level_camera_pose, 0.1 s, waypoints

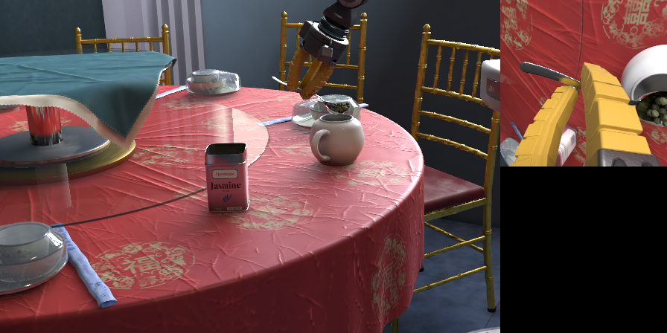R 90 339 1558, -47 86 18, 88 42 23, 13. Camera 1254, -2 31 95, 100 5 0
R522585640453586518588542523013

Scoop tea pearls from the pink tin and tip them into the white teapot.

R522587639450584520586545524009
